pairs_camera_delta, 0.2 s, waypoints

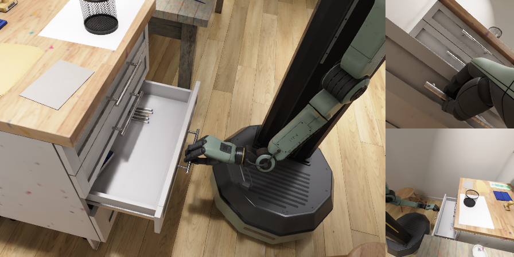R -10 107 1026, -78 26 57, -59 -61 -53, 0, tips 20 47 148, 30 63 150, 10 60 149, -13 52 67. Camera 1354, 10 -62 -78

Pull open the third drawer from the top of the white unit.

position x=+35 y=+5 z=-4 rotation rx=+0.0 ry=-0.2 rz=-0.2 thumb thumb_x=+3 thumb_y=+27 thumb_z=-11 index index_x=-3 index_y=-13 index_z=-5 middle middle_x=-3 middle_y=-10 middle_z=-6 ring ring_x=+0 ring_y=+0 ring_z=+0
